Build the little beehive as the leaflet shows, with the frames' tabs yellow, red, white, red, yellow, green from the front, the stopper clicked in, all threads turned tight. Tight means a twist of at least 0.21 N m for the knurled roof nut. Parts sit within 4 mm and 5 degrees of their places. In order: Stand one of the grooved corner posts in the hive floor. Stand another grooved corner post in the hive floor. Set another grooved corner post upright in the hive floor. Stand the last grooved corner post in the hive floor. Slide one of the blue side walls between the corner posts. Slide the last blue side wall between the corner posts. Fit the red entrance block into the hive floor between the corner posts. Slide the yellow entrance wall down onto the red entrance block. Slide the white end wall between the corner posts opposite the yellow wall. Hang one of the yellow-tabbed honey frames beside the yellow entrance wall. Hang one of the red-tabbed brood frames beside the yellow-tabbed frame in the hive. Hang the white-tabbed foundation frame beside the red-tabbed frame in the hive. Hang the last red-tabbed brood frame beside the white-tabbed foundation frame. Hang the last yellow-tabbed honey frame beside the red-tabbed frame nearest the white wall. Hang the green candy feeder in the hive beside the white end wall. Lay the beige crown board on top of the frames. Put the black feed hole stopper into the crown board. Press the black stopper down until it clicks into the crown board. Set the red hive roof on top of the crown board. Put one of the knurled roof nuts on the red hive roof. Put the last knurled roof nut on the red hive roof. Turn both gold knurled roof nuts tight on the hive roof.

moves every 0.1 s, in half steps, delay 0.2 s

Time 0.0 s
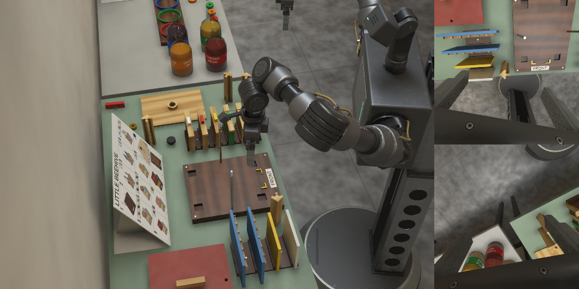C548 R556828713500600500488500401110e617747721 L513813527500600500512500599110e551739478

hold
R500494500 L500494500
R500480500e500482500 L500480500e500482500
R500464500e500464500 L500464500e500464500
R500456500e500454500 L500456500e499454498
R502462499e499460503 L502462499e499460498
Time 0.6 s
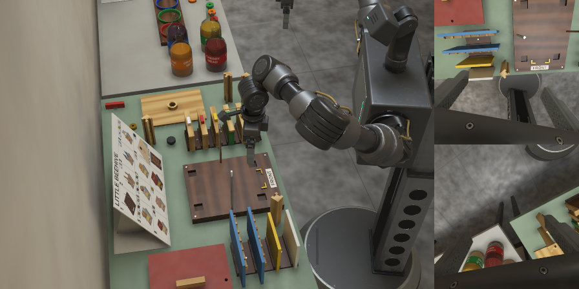C548 R556825713500600500488500401110e617746721 L513810527500600500512500599110e551738478

R502476499e499474503 L502476499e499474498
R500492500
hold
hold
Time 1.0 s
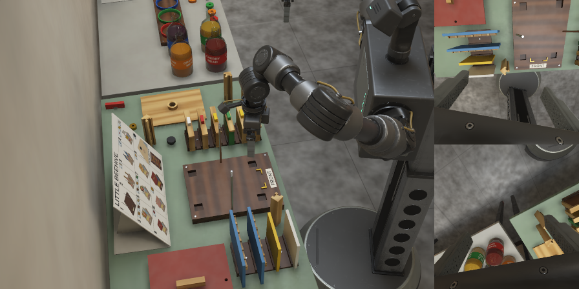C548 R556818713500600500488500401110e617738721 L513804527500600500512500599110e551729477

L500498500
hold
hold
R502500499498500501500
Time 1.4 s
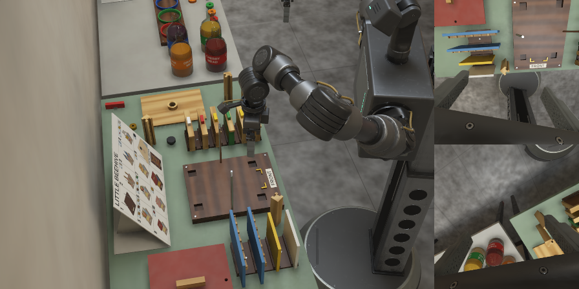C548 R556819713500600500488500401110e617738721 L513804527500600500512500599110e551729478

R504502500496500502500
R509504500494500501500
R513508500490500503500e520512510
R514510497488498503500e529516513
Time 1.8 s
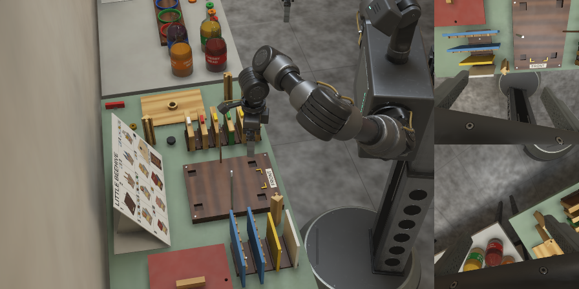C548 R557819713499600498488498401110e618739722 L513804527500600500512500599110e551729478

R515512495485496505500e533524517
R519514493483496506500e537532522
R519518489479496508500e541538524
R516520483476494510500e542546526 L500500500
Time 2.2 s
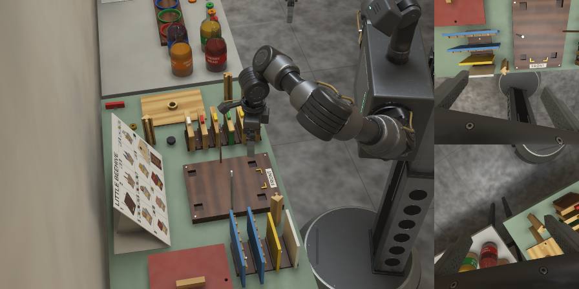C548 R559821712497599489489489401110e623742724 L513804527500600500512500599110e551730478

R514524478474492511500e539554525
R512526470470490512500e537562526
R509526460469486513500e533570526
R505524451465482515500e527576527
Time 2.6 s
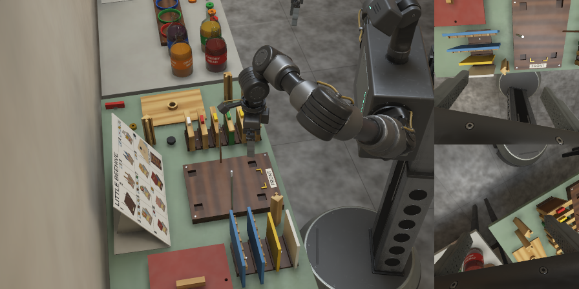C548 R563826707490594469497468405110e633755731 L513804527500600500512500599110e551730478

R498524441464478518500e517584525
R493520430463476520500
R488516421461472521500
R485510414462468523500e484594517
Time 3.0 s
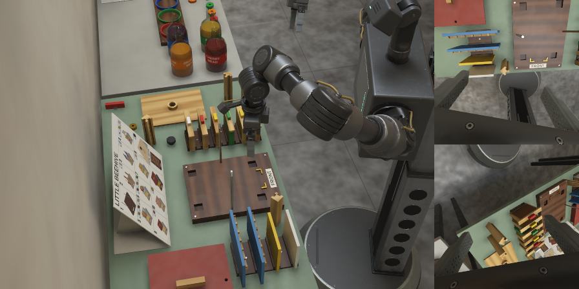C548 R563831696486582444516446417110e637772736 L513804527500600500512500599110e551730477

R481504407463466525500e469598513
R477498402463464525500
R475492403465464524500e444580503
R477490407470464521500e431566500
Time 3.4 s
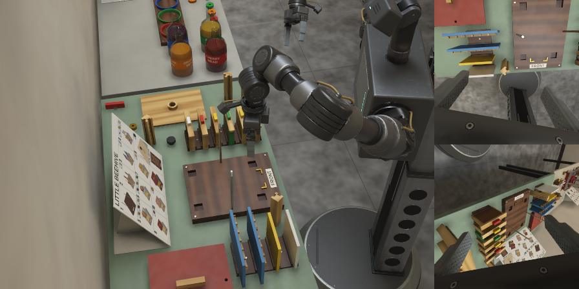C548 R559832677490561422544432441110e631791739 L513804527500600500512500599110e551729478

R474486410477466522500e425558492
R472488416483468520500e415540490
R473494422489470519500e413526487
R474496428496470520500e413508482
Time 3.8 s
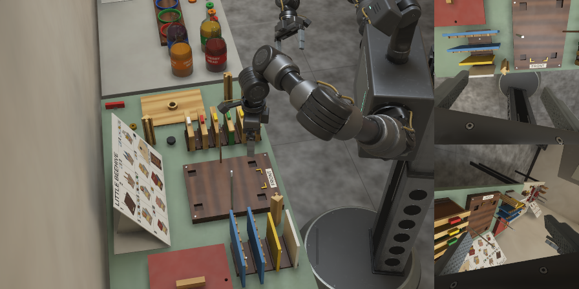C548 R554830658503546411565432467110e616803738 L513804527500600500512500599110e551729478

R476500434503470521500e412496479
R478502442509470522500e411482477
R479506448514470524500e415468472
R481508456518472527500e421460474
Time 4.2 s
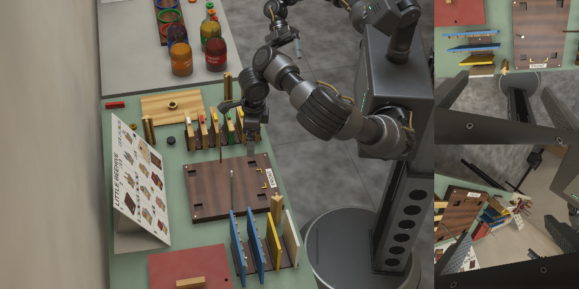C548 R550830646514547413578441481110e602804735 L513804527500600500512500599110e551730478

R484508463521472525500e426446472
R487508473524472526500e434440470
R484506481526472525500e439428465
R484506490528472524500e445426465
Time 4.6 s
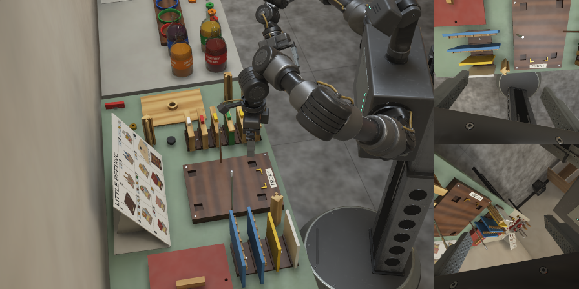C548 R545832637522563426592460494110e582793728 L513804527500600500512500599110e551729478

R482504500529474524500e455418462
R480502510532476524500e464416462
R479498517531478523500e473416462
R480496523530480521500e482416462
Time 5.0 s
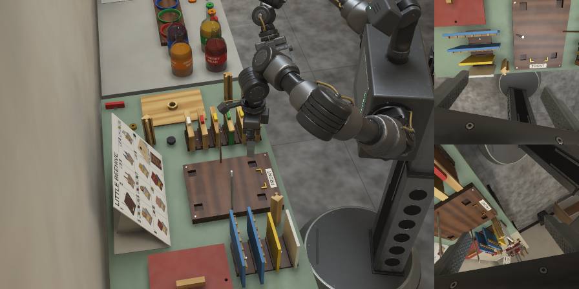C548 R542833636523578442597475504110e574781722 L513804527500600500512500599110e551729478

R479492530530482521500e490416461
R477488536532484520500e494420461
R480486537530486516500e500426464
R481482538528488515500e505430464
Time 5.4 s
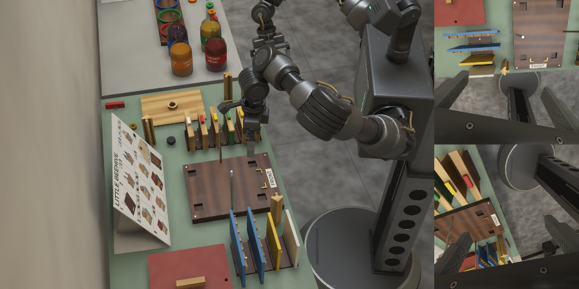C548 R537832642515593466598489515110e569760712 L513804527500600500512500599110e551730478

R482480540525490515500e509438469
R484480539524492513500e510444471
R486480536521494512500e511450472
R489480532520494510500e512456474
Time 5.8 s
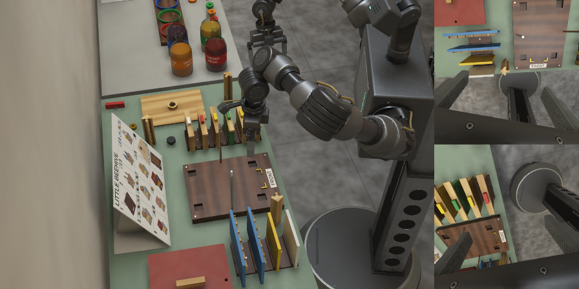C548 R534828649508598482598495521110e570749707 L513804527500600500512500599110e551729478

R491482527517496507500e512464479
R492484524514498506500e509472482
R494486519510498506500e507478488
R495490513506498504500e505484491
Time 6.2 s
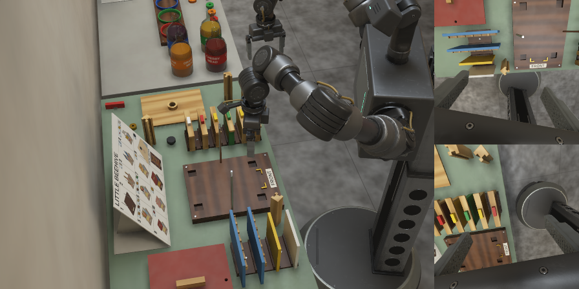C548 R531824656502600497597499524110e573739701 L513804527500600500512500599110e551730478

hold
hold
hold
R489514510
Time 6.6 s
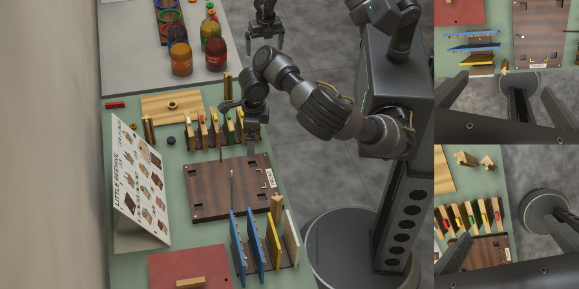C548 R531823658500600500597500525110e574737700 L513804527500600500512500599110e551729477

R476532523
R461552535
R450566544500500500460
R443574548500500500460
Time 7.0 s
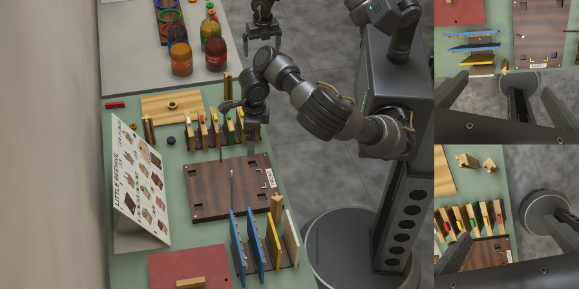C548 R527827660500600500597500525110e573739701 L513804527500600500512500599110e551729477

R444574550501500502460e464562509
R444574550501500502470e466562508
R444574550e466562503
R442574550e465566501
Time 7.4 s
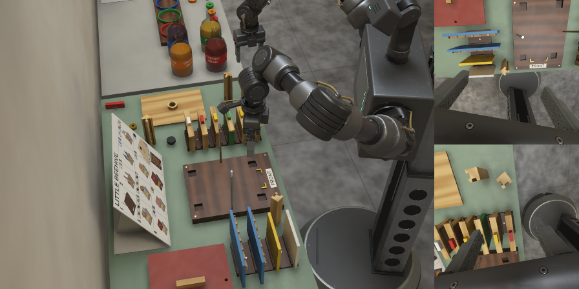C548 R515844671501600499597500525061e564753703 L513804527500600500512500599110e551730477

R443574548e466568499
R445572547e465566493
R448568543e469566491
R458554536e475554490
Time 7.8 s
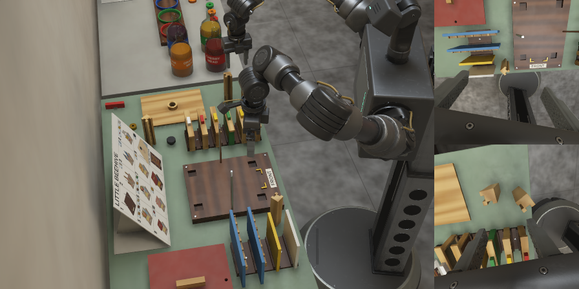C548 R503859681501600499597499524060e557766702 L513804527500600500512500599110e551730478

R469536524e481536489
R484518512
hold
hold
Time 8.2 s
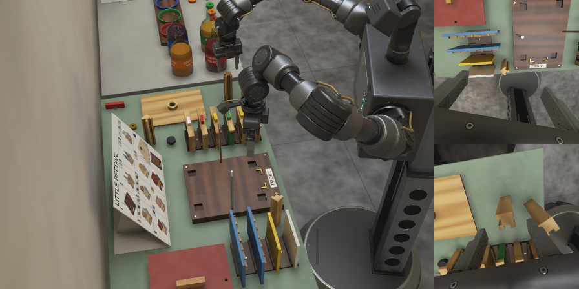C548 R497867687500600499597500525060e553774700 L513804527500600500512500599110e551730478

hold
hold
hold
R502518499
R503536496502500499500
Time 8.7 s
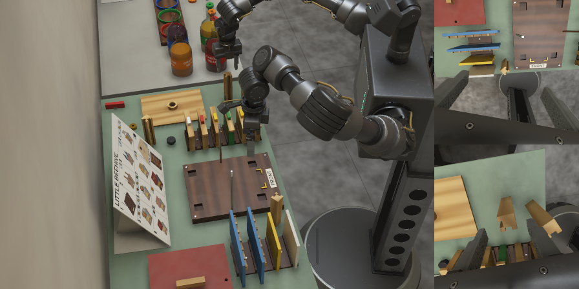C548 R497868687500600500597500525060e553775700 L513804527500600500512500599110e551730478

R502550499
R500550500e495544504
R500544500
R500536500
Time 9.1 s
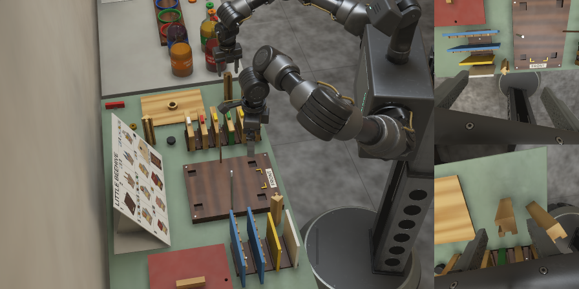C548 R497875687500600501597499525060e551781700 L513804527500600500512500599110e551730478

R500522500
R502512499
hold
hold
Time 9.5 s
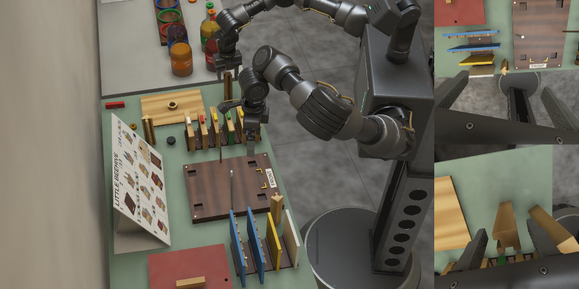C548 R497881687501600500597499525060e550785700 L513804527500600500512500599110e551730478

R500498500500500500460
R500498500500500500460
R500500500500500500460
hold
R500500500
hold
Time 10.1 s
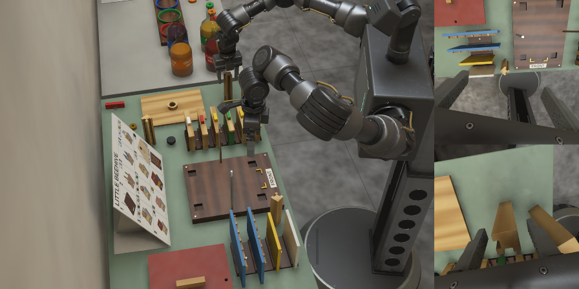C548 R497882687500600500597500525059e551785700 L513804527500600500512500599110e551730478

R500500500500500500460
R500500500500500500470
hold
hold
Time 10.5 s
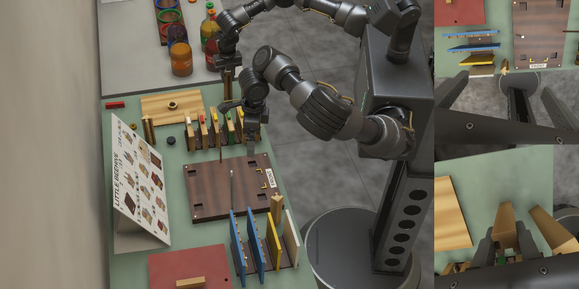C548 R497882687500600500597499525029e550785700 L513804527500600500512500599110e551730478

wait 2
R502476495
R503452488
R506430466
R513422445500502500500
R517418429
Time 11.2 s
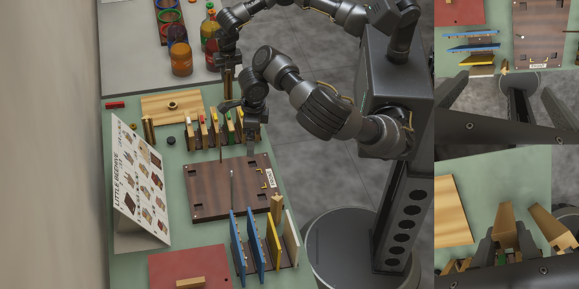C548 R497876685500600500597500525029e551780700 L513804527500600500512500599110e551730478

R517420425e499444480
R517424421e495434467
R517426416499502498500e495434462
R520436413e491450460
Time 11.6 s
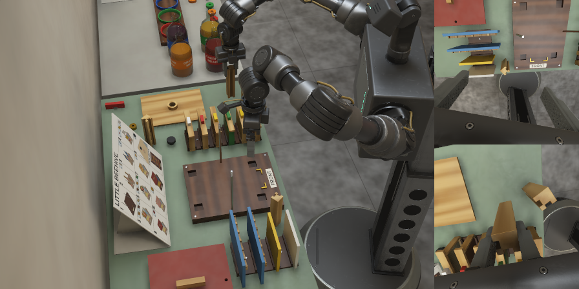C548 R500861673500600501597500524029e552772698 L513804527500600500512500599110e551730478

R520448404500502500500e489450450
R523468397500502500500e484460445
R523484393e479476443
R522494391497504499500e474494442
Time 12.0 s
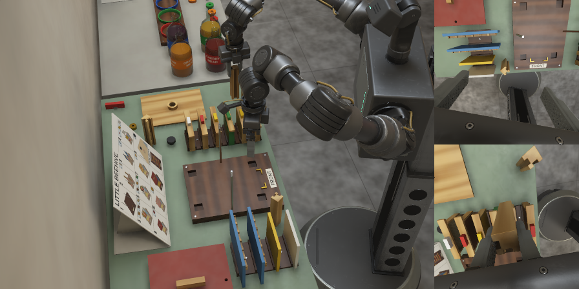C548 R504847652500600501597500522029e550758687 L513804527500600500512500599110e551729478

R522500391e474498437
R522504391500502500500
R522510391500502500500
R522524396
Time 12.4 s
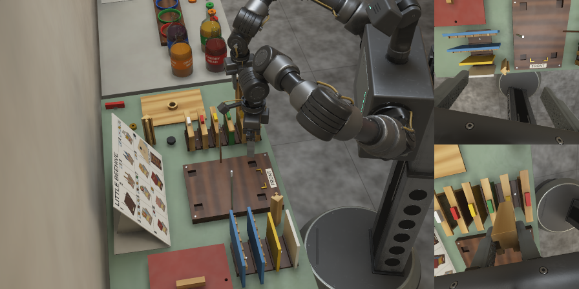C548 R508846633500600500598500520029e546757678 L513804527500600500512500599110e551730478

R522540400498502501500
R520556408
R517568416500502500500
R516572423500502500500
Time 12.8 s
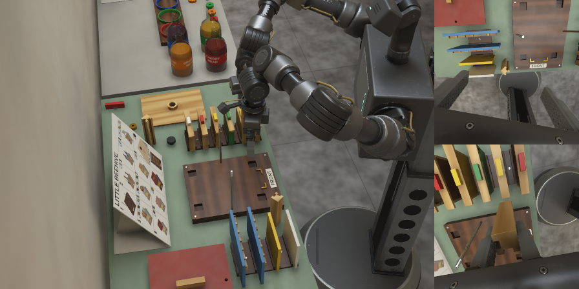C548 R513851611500600501598500519029e540761662 L513804527500600500512500599110e551730478

R516568428500502500500e483546433
R513556445e489538445
R509542464e493530463
R504524485
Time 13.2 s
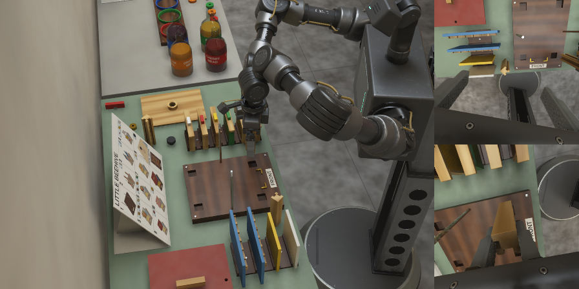C548 R517866593500600501598500518029e534773644 L513804527500600500512500599110e551729478

R501508497
hold
hold
hold
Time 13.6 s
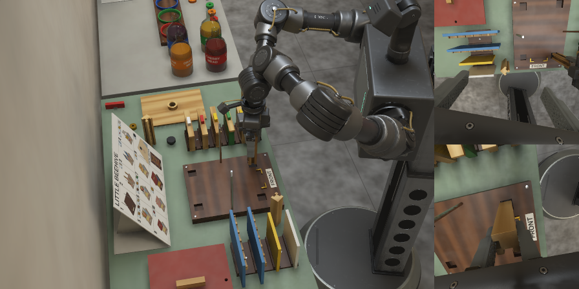C548 R517871590500600501598500517029e534776643 L513804527500600500512500599110e551729478

hold
R500510500500502500500
R502520499
R502526499
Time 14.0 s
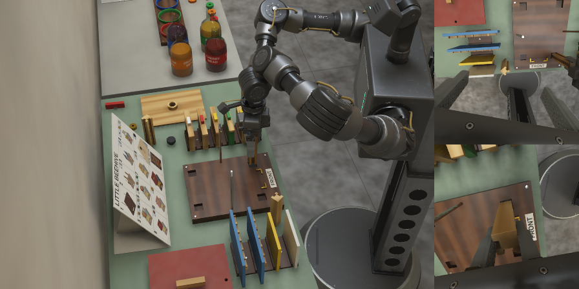C548 R517871590500600501598500517029e534776642 L513804527500600500512500599110e551729478

R502522499
R500520500
R500518500
R500512500
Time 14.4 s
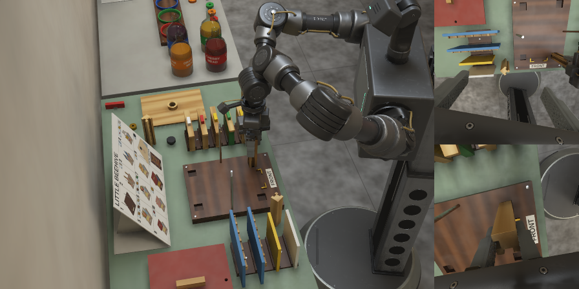C548 R518876590500600501599500517029e533780642 L513804527500600500512500599110e551729478

hold
hold
R500500500500500500519
hold
hold
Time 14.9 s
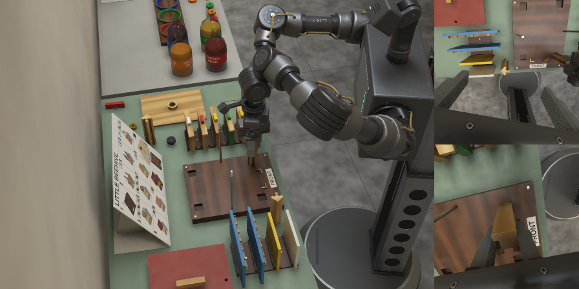C548 R518878590500600501599500517029e533781642 L513804527500600500512500599110e551729478

hold
R501496502
R501478502
R501454502500500500512
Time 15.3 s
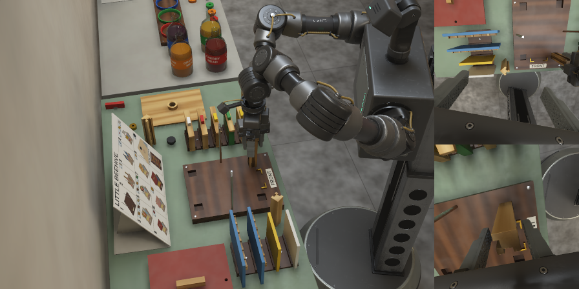C548 R518878590500600501599500517048e533781642 L513804527500600500512500599110e551729478

R499430507500502500500
R499420521500506500500e512440530
R500444555500518500500e512454556
R499478589500528500500
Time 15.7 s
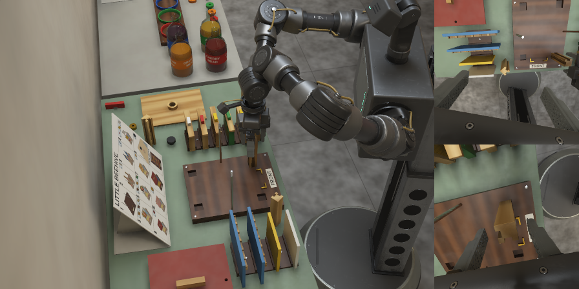C548 R518870590500600501599500516060e534775643 L513804527500600500512500599110e551729478

R497500608499534498500
R497506608499534498500
R497508608500534500500
R499508607501534502500
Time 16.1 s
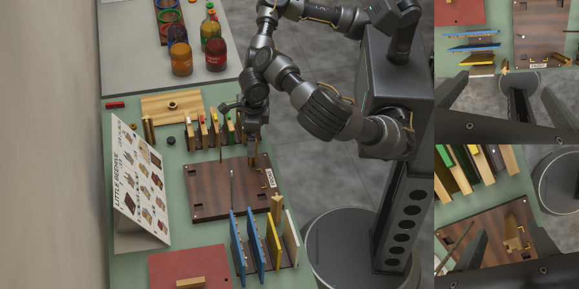C548 R517863609500600500600500496060e537770664 L513804527500600500512500599110e551730477

R498506606500534500500e531502590
R498506606500532500500
R497506608500532500500
R499508607500534500500
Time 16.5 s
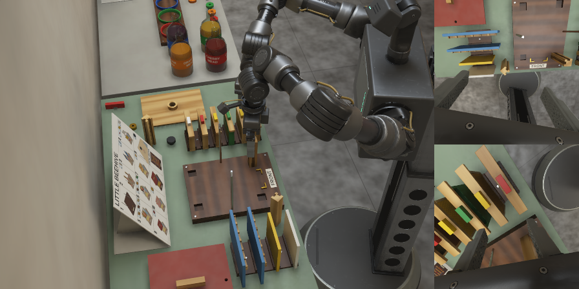C548 R517864631500600500596500472060e543771683 L513804527500600500512500599110e551729477

R499506607500534500500
R499506607502534499500e543506566
R499506607502534499500e545502560
R497504604500534500500
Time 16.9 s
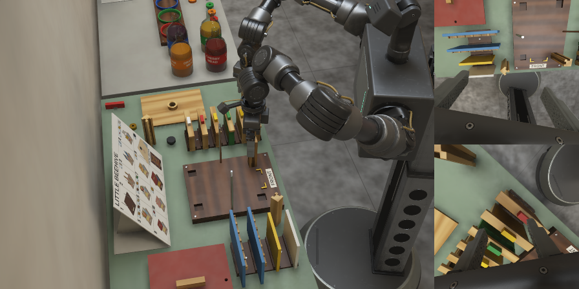C548 R516866653500600500587500450060e552774699 L513804527500600500512500599110e551729477

R497506604500532500500
R498506597500530500500
R498506579500524500500
R499502556501518502500
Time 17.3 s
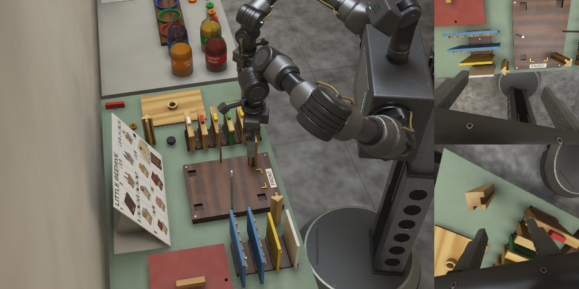C548 R516866672500600500574500433060e559775708 L513804527500600500512500599110e551730478

R500500527
R500500509502504499500
hold
R499500498500500500500
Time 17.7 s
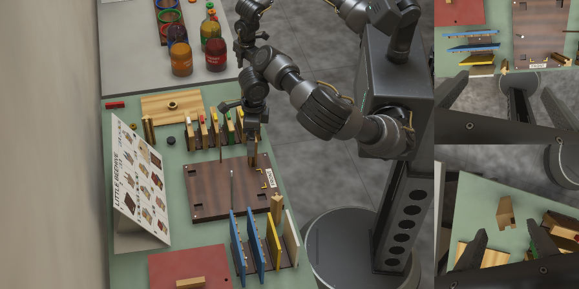C548 R516867684500600500565500424060e565777714 L513804527500600500512500599110e551730478

R499502498
R502516499
R502534499
R502548499e492522497
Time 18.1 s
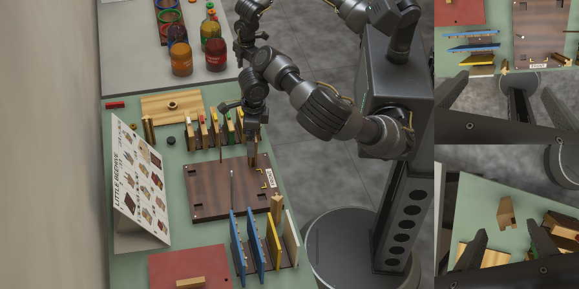C548 R515868684500600500564500423060e564777713 L513804527500600500512500599110e551730478

R500552500
R500544500501500502500
R500534500
R500520500
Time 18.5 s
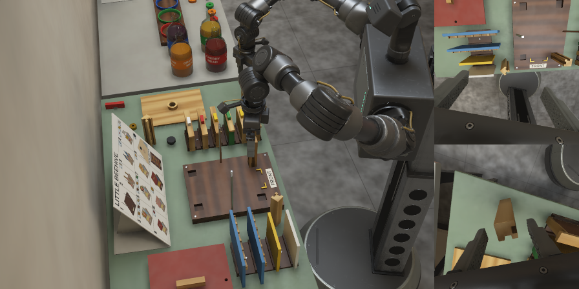C548 R516877684500600500564500423060e562782713 L513804527500600500512500599110e551730478

R499512498
hold
hold
R500498500500500500460
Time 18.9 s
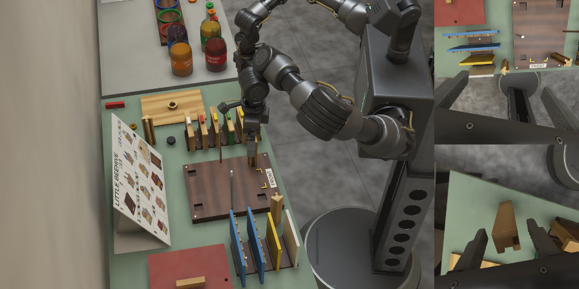C548 R516881684499600500564500423060e562784713 L513804527500600500512500599110e551730478

R503500501500500500460
R503500501500500500460
hold
R500498500500500500460
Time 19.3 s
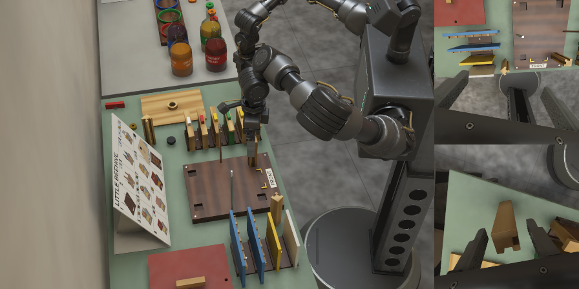C548 R516882684499600500564500423052e562784713 L513804527500600500512500599110e551730478

R500500500500500500470
hold
R500500500
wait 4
R500480500
R500456500
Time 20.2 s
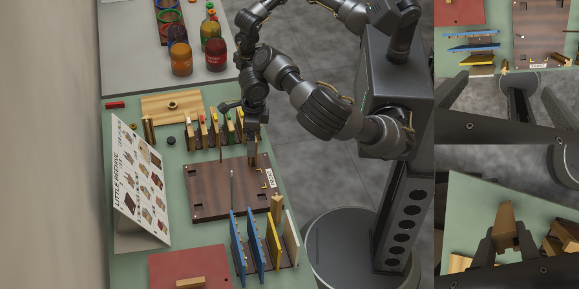C548 R516882684500600500564500423029e562784713 L513804527500600500512500599110e551730478

R499430498
R502416499e511448499
R500404500e512440497
R500402500e514432493
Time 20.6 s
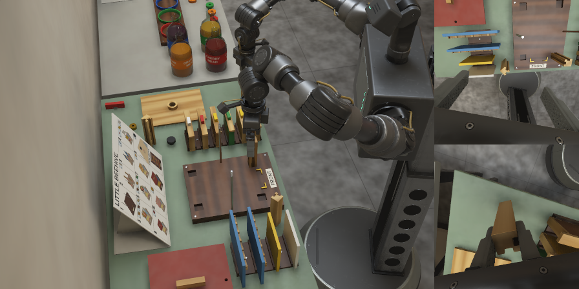C548 R516874684499600500564500424029e563780713 L513804527500600500512500599110e551730478

R500404500e515430490
R502412499e514436488
R502430499e512446488
R500452500e508454485
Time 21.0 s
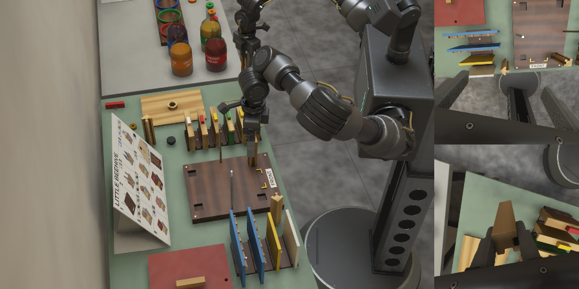C548 R516852684499600500564500423029e568764712 L513804527500600500512500599110e551729478

R500474500
hold
hold
hold
